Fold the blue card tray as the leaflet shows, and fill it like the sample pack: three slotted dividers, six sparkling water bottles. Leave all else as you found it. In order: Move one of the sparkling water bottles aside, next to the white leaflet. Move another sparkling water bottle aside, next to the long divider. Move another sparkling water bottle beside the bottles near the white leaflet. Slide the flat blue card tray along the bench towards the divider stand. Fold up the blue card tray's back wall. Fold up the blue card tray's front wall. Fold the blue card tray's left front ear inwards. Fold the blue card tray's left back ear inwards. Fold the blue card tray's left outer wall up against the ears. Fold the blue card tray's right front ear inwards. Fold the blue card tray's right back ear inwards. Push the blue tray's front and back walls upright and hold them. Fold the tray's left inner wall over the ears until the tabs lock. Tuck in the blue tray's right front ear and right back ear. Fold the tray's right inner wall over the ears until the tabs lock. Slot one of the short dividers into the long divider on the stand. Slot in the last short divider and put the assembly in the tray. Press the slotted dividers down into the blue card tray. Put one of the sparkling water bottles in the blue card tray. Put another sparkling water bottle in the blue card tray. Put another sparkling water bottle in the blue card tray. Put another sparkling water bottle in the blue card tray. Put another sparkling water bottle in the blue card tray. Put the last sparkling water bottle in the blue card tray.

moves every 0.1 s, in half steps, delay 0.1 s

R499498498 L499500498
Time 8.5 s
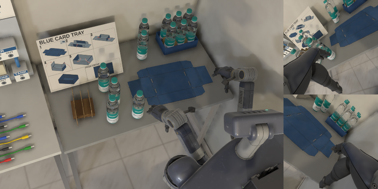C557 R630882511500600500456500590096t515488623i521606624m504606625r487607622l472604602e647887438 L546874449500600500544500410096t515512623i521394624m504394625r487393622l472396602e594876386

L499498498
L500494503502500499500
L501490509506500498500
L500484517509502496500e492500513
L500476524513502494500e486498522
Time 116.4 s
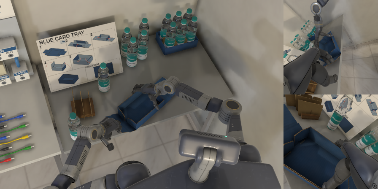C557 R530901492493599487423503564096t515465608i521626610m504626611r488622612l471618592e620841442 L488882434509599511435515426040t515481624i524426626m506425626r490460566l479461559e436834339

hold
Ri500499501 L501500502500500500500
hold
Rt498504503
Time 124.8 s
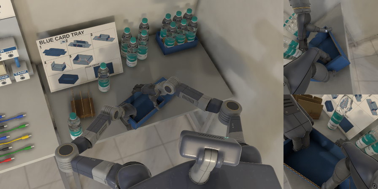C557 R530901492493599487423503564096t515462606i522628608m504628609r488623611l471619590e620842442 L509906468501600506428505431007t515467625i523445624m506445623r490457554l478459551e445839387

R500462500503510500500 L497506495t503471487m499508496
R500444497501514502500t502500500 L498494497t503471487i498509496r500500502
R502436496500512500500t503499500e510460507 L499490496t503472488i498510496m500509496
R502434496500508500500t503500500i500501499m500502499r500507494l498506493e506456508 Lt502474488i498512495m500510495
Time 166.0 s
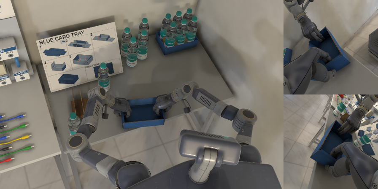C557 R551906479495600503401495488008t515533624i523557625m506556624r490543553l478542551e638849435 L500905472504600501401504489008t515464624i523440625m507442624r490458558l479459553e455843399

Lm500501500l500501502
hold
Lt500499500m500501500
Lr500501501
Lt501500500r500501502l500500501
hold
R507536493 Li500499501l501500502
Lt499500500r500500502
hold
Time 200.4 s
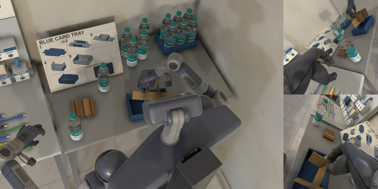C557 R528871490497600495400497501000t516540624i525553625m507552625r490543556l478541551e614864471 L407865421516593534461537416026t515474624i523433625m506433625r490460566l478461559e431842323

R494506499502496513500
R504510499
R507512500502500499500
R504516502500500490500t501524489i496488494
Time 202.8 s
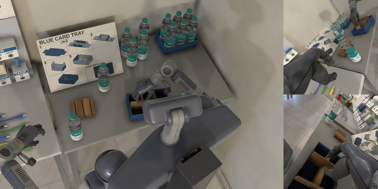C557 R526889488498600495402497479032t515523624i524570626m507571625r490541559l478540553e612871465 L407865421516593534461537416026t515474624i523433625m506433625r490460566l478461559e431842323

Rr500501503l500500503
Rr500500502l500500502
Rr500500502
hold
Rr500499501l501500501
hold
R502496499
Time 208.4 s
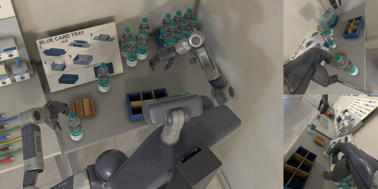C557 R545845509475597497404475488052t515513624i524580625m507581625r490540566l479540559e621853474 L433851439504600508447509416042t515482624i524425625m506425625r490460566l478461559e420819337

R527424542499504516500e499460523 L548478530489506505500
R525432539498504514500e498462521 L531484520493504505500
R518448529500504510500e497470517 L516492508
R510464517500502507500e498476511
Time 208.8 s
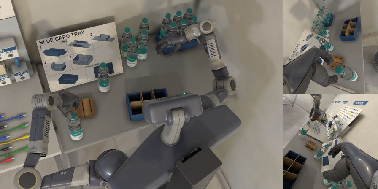C557 R550829519465594496407465492052t515513624i524580625m507581625r490540566l479540559e621844479 L442846446500600500443500418042t515482624i524425625m506425625r490460566l478461559e417809350

R505482507e499486506
Re497498502
hold
hold
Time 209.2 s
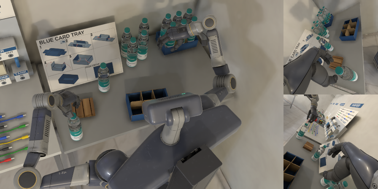C557 R551825521463593497408463492052t515513624i524580625m507581625r490540566l479540559e620841480 L442846446500600500443500418042t515482624i524425625m506425625r490460566l478461559e417808350

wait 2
R500498497 L499500496
R499498496
L499498496
R500498497
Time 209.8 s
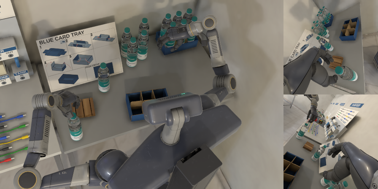C557 R551825521463593497408463492052t515513624i524580625m507581625r490540566l479540559e620841480 L442847446500600500443500417042t515482624i524425625m506425625r490460566l478461559e417808350

hold
hold
L501516502
L502534503
L504548502
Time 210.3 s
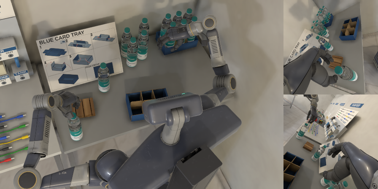C557 R551825521463593497408463492052t515513624i524580625m507581625r490540566l479540559e620841480 L442849446500600500444500417042t515482624i524425625m506425625r490460566l478461559e417809350

L504556502
L503548500e498520501
L500536497
L500518497
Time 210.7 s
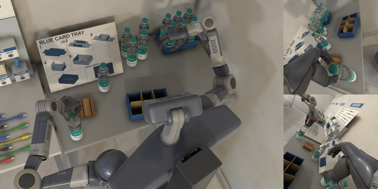C557 R551825521463593497408463492052t515513624i524580625m507581625r490540566l479540559e620841480 L443860447500600500443500418042t515482624i524425625m506425625r490460566l478461559e417815350

L500504497
hold
Lt500496500i500504500m500504500
Lt500495500i500505500m500505500
Lt500495500i500505500m500505500
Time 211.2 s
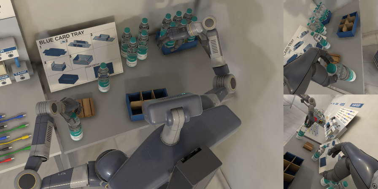C557 R551825521463593497408463492052t515513624i524580625m507581625r490540566l479540559e620841480 L443862447500600500443500418038t515480624i523427625m506427625r490460566l478461559e417816350

Lt500496500i500505500m500505500
Lt500497500i500505500m500505500
Lt500501500i500505500m500505500
Li500505500m500505500
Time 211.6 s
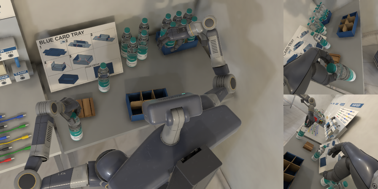C557 R551825521463593497408463492052t515513624i524580625m507581625r490540566l479540559e620841480 L443862446500600500443500418028t515476624i524433626m506433625r490460566l478461559e417816350

Li500501500m500505500
Lt501492499i500503499m500502499r500500499
Lt501483496i499505498m500504497r500500497l501500498
Lt502481495i499508497m500505497
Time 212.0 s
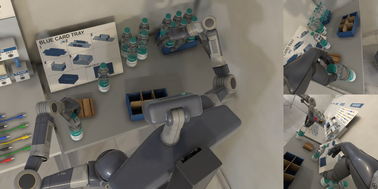C557 R551825521463593497408463492052t515513624i524580625m507581625r490540566l479540559e620841480 L443862447500600500443500418025t515476624i524435625m506436625r490460566l478461559e417816350

Lt501487497i499507498m500505498r500500497l501499497
Lt501487497i499509498m500507498r500500497
Lr500500497l501500498
Lr500500497l500500498
hold
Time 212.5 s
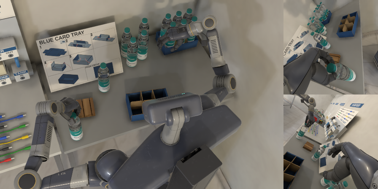C557 R551825521463593497408463492052t515513624i524580625m507581625r490540566l479540559e620841480 L443862447500600500443500418024t515474624i524435625m507436625r490460561l479460556e417816350

L500496497i499508498r500499497l500500498
L500484497
L504468499r500499498l500499498
L523452505500502500500t502484496m499507497r500499498l500499498
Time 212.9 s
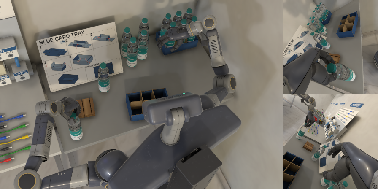C557 R551825521463593497408463492052t515513624i524580625m507581625r490540566l479540559e620841480 L443861446500600500443500418024t515475624i524436626m507436625r490460558l479460553e417816350

L548444513500506500500t502482496i498510497m499508497e499464530
L572450518500510500500t502480494m499509496r500499499l500499499e500464544
L585458523500512500500i498511496r500498499e499472554
L590464527500512500500e498494567
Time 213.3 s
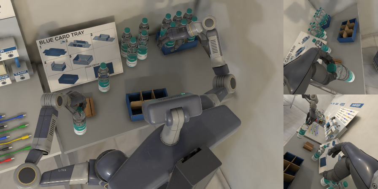C557 R551825521463593497408463492052t515513624i524580625m507581625r490540566l479540559e620841480 L452851449500600500440500420023t515474624i524435626m506436625r490459556l478459551e416809356

L592468526500512500500e503494574
L592470526502510499500e510480574
L590470527502510499500e515474573
L593472527502512499500e522474580
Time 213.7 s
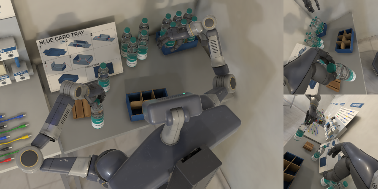C557 R551825521463593497408463492052t515513624i524580625m507581625r490540566l479540559e620841480 L470845455500600499434499425023t515474624i524435625m506436625r490457556l478458551e417806371

L593474527500512500500e527474579
L591476529500512500500e534472579
L590476530502512499500e540476577
L591476529502510499500e544480577
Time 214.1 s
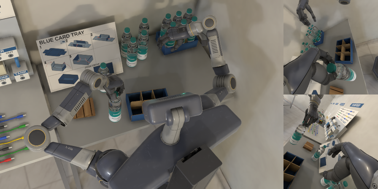C557 R551825521463593497408463492052t515513624i524580625m507581625r490540566l479540559e620841480 L493839463500600499426499432023t515474624i524436625m506436625r490457556l478458551e423799389

L592478526502510499500e550482575
L592484526500512500500e556486573
L593490527500512500500e561492572
L593494527502512499500e566496569
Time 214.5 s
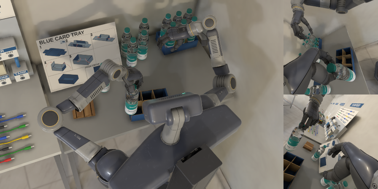C557 R551825521463593497408463492052t515513624i524580625m507581625r490540566l479540559e620841480 L514835471500600499421499439023t515474624i524436625m506436625r490457556l478458551e434795406

L593500527502512499500e567504563
L592504526502512499500e572508560
L592506526502510499500e575508555
L585508523502510499500e575510547
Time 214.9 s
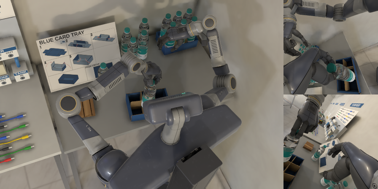C557 R551825521463593497408463492052t515513624i524580625m507581625r490540566l479540559e620841480 L535836478500600499415500447023t515474624i524436625m506436625r490457556l478458551e449795421

L575506520502510499500e568512538
L555504515502508499500
L536500509
L517498503
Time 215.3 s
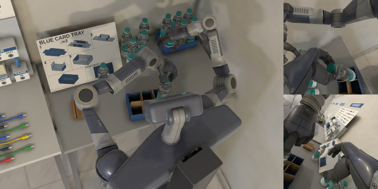C557 R551825521463593497408463492052t515513624i524580625m507581625r490540566l479540559e620841480 L551838484500600499412500453023t515474624i524436625m506436625r490457556l478458551e464798430

hold
hold
hold
hold
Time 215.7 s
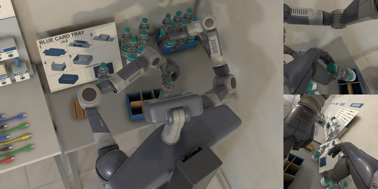C557 R551825521463593497408463492052t515513624i524580625m507581625r490540566l479540559e620841481 L554838485500600500411500454023t515474624i524436625m506436625r490457556l478458551e466798431

hold
L496506498
L494516499
L494526499
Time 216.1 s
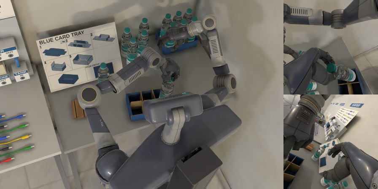C557 R551825521463593497408463492052t515513624i524580625m507581625r490540566l479540559e620841480 L553839485500600500411500453023t515474624i524436625m506436625r490457556l478458551e466799431

L499534498e498516504
L499544496e498518504
L501552494e495524503
L500550493e496526505
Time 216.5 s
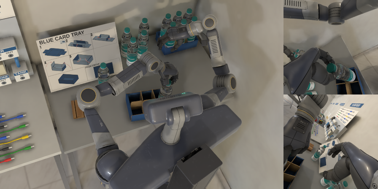C557 R551825521463593497408463492052t515513624i524580625m507581625r490540566l479540559e620841480 L553848485500600500411500454023t515474624i524436625m506436625r490457556l478458551e465802431

L498542494e498522504
L499532496e500516503
L500520497
L500508497
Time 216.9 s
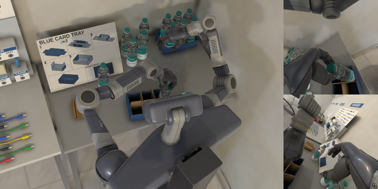C557 R551825521463593497408463492052t515513624i524580625m507581625r490540566l479540559e620841480 L553858485500600500412500453023t515474624i524436625m506436625r490457556l478458551e464807432

hold
hold
hold
hold
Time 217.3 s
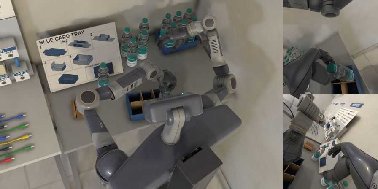C557 R551825521463593497408463492052t515513624i524580625m507581625r490540566l479540559e620841480 L553860485500600500411500453023t515474624i524436625m506436625r490457556l478458551e464808432

hold
L498494497
hold
L499494496
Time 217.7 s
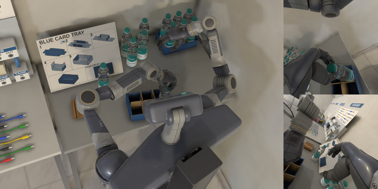C557 R551825521463593497408463492052t515513624i524580625m507581625r490540566l479540559e620841480 L553860485500600500411500453023t515474624i524436625m506436625r490457556l478458551e464808432

hold
hold
L499498496t501486497i498509498m500506498
Lt500495499i499503499m500502499
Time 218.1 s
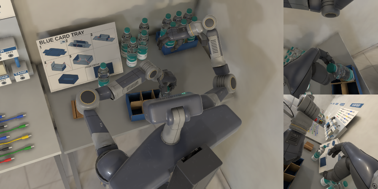C557 R551825521463593497408463492052t515513624i524580625m507581625r490540566l479540559e620841480 L553860485500600500411500453023t515474624i524436625m506436625r490457556l478458551e463808432

Lt500501500i500499500m500499500
Lt500502500i500498500m500498500
Lt500503500i500497500m500497500
Lt500504500i500496500m500496500
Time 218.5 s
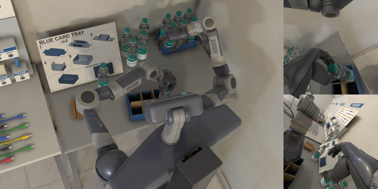C557 R551825521463593497408463492052t515513624i524580625m507581625r490540566l479540559e620841480 L553860485501600500412500453027t515476624i524434626m506434625r490457556l478458551e463808432

Lt500506500i500492500m500491500r500502504l501502502
Lt500504500r500501504l500501503
Lr500502507l501502505
Ll500501503
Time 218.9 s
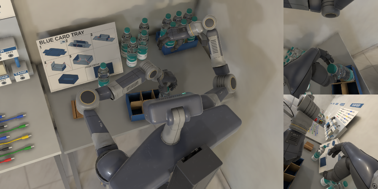C557 R551825521463593497408463492052t515513624i524580625m507581625r490540566l479540559e620841480 L553860485500600500411500453040t515481624i524426626m506426625r490459559l478459553e463808432

Lr499500504l501502503
Lr500500502l501501503
L500496497r500500502
L500482497l500500502
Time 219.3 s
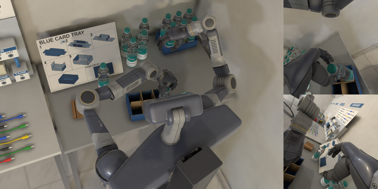C557 R551825521463593497408463492052t515513624i524580625m507581625r490540566l479540559e620841480 L553860485500600500411500453042t515482624i524425626m506425625r490459564l479461557e463808432

L496466498r500500501
L485448503500498500500
L471438511500492500500e489468488
L443456523500482500500e476470483
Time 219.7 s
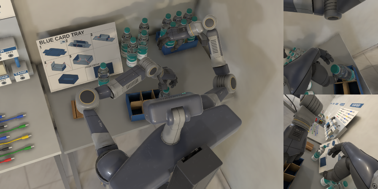C557 R551825521463593497408463492052t515513624i524580625m507581625r490540566l479540559e620841480 L552853485501600500412500453042t515482624i524425626m506425625r490460566l479461559e463805431

L418482536501474502500e461488479
L407496539500472500500e459496480
L406498540500472500500e463494479
L407498541500472500500e469494480
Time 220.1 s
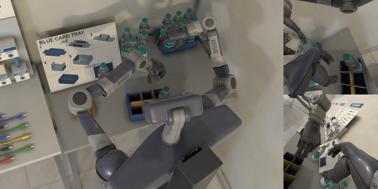C557 R551825521463593497408463492052t515513624i524580625m507581625r490540566l479540559e620841480 L536847492500600500421500438042t515482624i524425626m506425625r490460566l479461559e455801427

L408498540500472500500
L410498539501470502500
L408498540501470502500
L407498541500472500500e485500489
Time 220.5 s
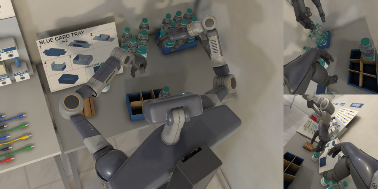C557 R551825521463593497408463492052t515513624i524580625m507581625r490540566l479540559e620841480 L515847502500600500437500422042t515482624i524425626m506425625r490460566l479461559e448800422

L407498541500472500500e490498493
L408496540501472502500e493504497
L410498539500472500500e497506500
L415498536500474500500e501504502
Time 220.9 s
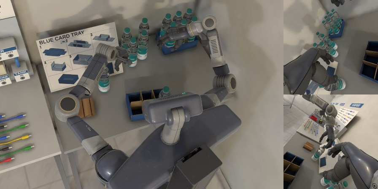C557 R551825521463593497408463492052t515513624i524580625m507581625r490540566l479540559e620841480 L494847512500600500456500410042t515482624i524425626m506425625r490460566l479461559e445800420

L424498531501476502500e503504505
L443498523501482502500e507506510
L462498515500488500500e507506507
L482498505
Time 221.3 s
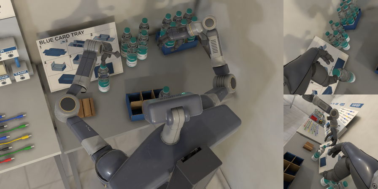C557 R551825521463593497408463492052t515513624i524580625m507581625r490540566l479540559e620841480 L477847519500600499472500404042t515482624i524425626m506425625r490460566l479461559e445801420

L496498501501498502500
L500498497
hold
L499500496
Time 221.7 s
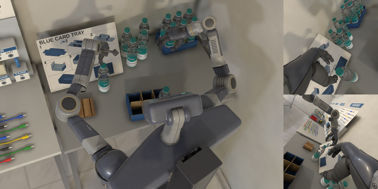C557 R551825521463593497408463492052t515513624i524580625m507581625r490540566l479540559e620841480 L475847520500600499475499403042t515482624i524425626m506425625r490460566l479461559e446801420

L498514497
L499532498
L499548498
L499554498
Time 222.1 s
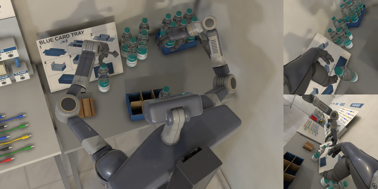C557 R551825521463593497408463492052t515513624i524580625m507581625r490540566l479540559e620841480 L475850520500600500475500403042t515482624i524425626m506425625r490460566l479461559e445803420

L499548496e497522502
L499534496502500499500e497512500
L499518496e500510503
hold
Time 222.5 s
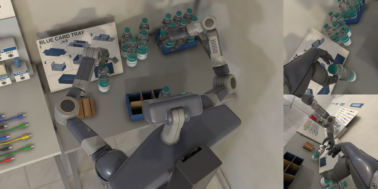C557 R551825521463593497408463492052t515513624i524580625m507581625r490540566l479540559e620841480 L474861521500600500475500403042t515482624i524425626m506425625r490460566l479461559e444807421

hold
Lt500496500i500505500m501504500
Lt500495500i500506500m501505500
Lt500495500i500506500m500505500
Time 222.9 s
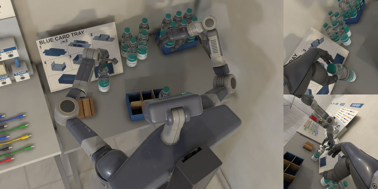C557 R551825521463593497408463492052t515513624i524580625m507581625r490540566l479540559e620841480 L474861520500600500475500403038t515480624i524428626m506427625r490460566l479461559e444808420

Lt500496500i500506500m500505500
Lt500496500i500506500m500505500
Lt500501500i500506500m500505500
Li499506500m500505500
